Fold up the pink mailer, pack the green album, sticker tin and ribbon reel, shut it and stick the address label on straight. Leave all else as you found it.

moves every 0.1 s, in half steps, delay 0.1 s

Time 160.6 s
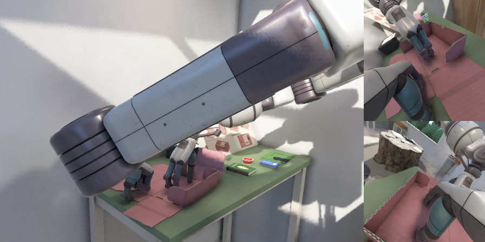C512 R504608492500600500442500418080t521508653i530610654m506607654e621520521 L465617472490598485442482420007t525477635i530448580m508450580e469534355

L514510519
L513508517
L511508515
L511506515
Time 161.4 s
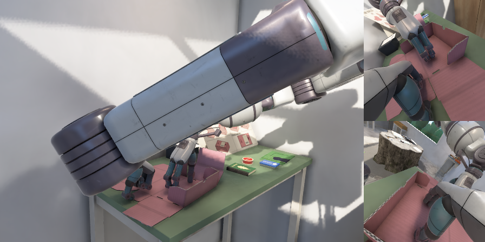C512 R504608492500600500442500419080t522507653i530609654m506606654e621520521 L466616473490598485442482420010t524479637i530448580m508450580e469534356

L508490512
L508488512
L510484514
L511480515
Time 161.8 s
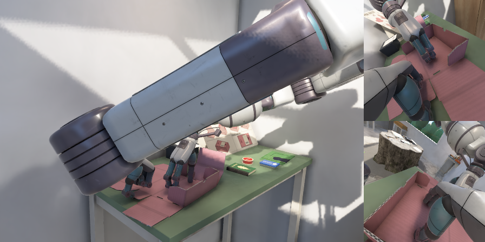C512 R504608492500600500442500419080t522507653i530609654m506606654e621520521 L466614473490598486442482420010t524479637i530448580m508450580e468533355

L514476519
L515476523
L518478526e494488514
L521482529
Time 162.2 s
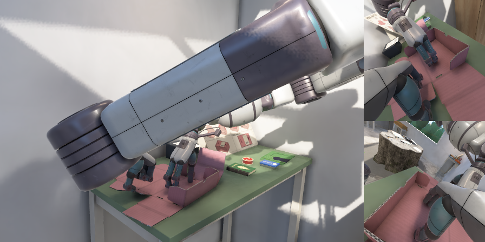C512 R504608492500600500442500419080t522507653i530609654m506606654e621520521 L467608475490598486442482420009t524478636i530448580m508450580e467532356

L522488531
L522494531501500498500
L522504531508500493500
L521512529517500487500
